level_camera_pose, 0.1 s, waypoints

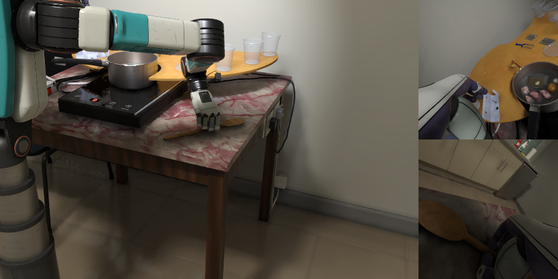R 19 632 1286, 0 100 0, 43 1 -90, 0, tips 17 35 104, 19 57 103, 7 34 81, -8 30 73, -18 31 66. L -437 294 1507, 0 100 0, -37 0 -93, 93, tips 15 10 122, 21 -103 119, 4 -105 123, -13 -106 119, -28 -102 98. Camera 627, 1 46 89, 100 -3 0
R505658571500600500543501410000t500500500i500500500m500500500r500500500l500500500 L391573627500600500463500407093t500500500i500500500m500500500r500500500l500500500

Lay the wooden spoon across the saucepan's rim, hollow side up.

R505658571500600500544500410000t500501500i500498500r500500499l501500500 L391574627
